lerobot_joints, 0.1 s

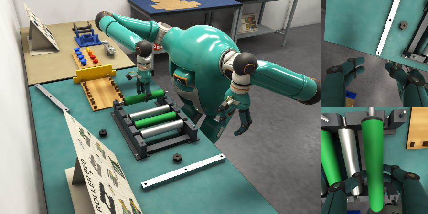R joints 129 48 -84 119 -74 80 21, 377 -18 103, 0 0 -100, -25 -97 0, 31, tips 0 -24 144, 12 24 146, -12 24 146. L joints 2 96 52 115 -72 113 -57, 344 437 191, 1 0 -100, 0 -100 0, 46, tips 0 33 146, 12 -30 147, -12 -30 147. Torso joints 390. Base. Camera 1018 825 765, -55 -62 -56, -76 65 2
{"right_j1.pos": 129.5, "right_j2.pos": 48.4, "right_j3.pos": -84.1, "right_j4.pos": 118.7, "right_j5.pos": -74.1, "right_j6.pos": 80.4, "right_j7.pos": 20.9, "right_grip.pos": 24, "right_thumb_x.pos": 0.0, "right_thumb_y.pos": -23.5, "right_thumb_z.pos": 144.4, "right_index_x.pos": 11.5, "right_index_y.pos": 24.4, "right_index_z.pos": 146.0, "right_middle_x.pos": -11.5, "right_middle_y.pos": 24.3, "right_middle_z.pos": 146.1, "left_j1.pos": 2.4, "left_j2.pos": 96.1, "left_j3.pos": 52.2, "left_j4.pos": 115.0, "left_j5.pos": -72.2, "left_j6.pos": 112.8, "left_j7.pos": -56.9, "left_grip.pos": 36, "left_thumb_x.pos": 0.0, "left_thumb_y.pos": 32.5, "left_thumb_z.pos": 145.7, "left_index_x.pos": 11.5, "left_index_y.pos": -30.4, "left_index_z.pos": 146.7, "left_middle_x.pos": -11.5, "left_middle_y.pos": -30.4, "left_middle_z.pos": 146.7, "t1.pos": 389.9, "forward.pos": 0.0, "left.pos": 0.0, "turn_left.pos": 0.0}

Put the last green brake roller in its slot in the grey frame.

{"right_j1.pos": 129.1, "right_j2.pos": 48.2, "right_j3.pos": -84.3, "right_j4.pos": 118.5, "right_j5.pos": -74.5, "right_j6.pos": 80.2, "right_j7.pos": 20.9, "right_grip.pos": 13, "right_thumb_x.pos": 0.0, "right_thumb_y.pos": 5.8, "right_thumb_z.pos": 130.2, "right_index_x.pos": 11.5, "right_index_y.pos": 0.8, "right_index_z.pos": 137.4, "right_middle_x.pos": -11.5, "right_middle_y.pos": 0.7, "right_middle_z.pos": 137.5, "left_j1.pos": 2.4, "left_j2.pos": 96.1, "left_j3.pos": 52.2, "left_j4.pos": 115.0, "left_j5.pos": -72.3, "left_j6.pos": 112.8, "left_j7.pos": -56.9, "left_grip.pos": 36, "left_thumb_x.pos": 0.0, "left_thumb_y.pos": 32.5, "left_thumb_z.pos": 145.8, "left_index_x.pos": 11.5, "left_index_y.pos": -30.8, "left_index_z.pos": 146.8, "left_middle_x.pos": -11.5, "left_middle_y.pos": -30.8, "left_middle_z.pos": 146.8, "t1.pos": 389.9, "forward.pos": 0.2, "left.pos": -0.1, "turn_left.pos": 0.0}
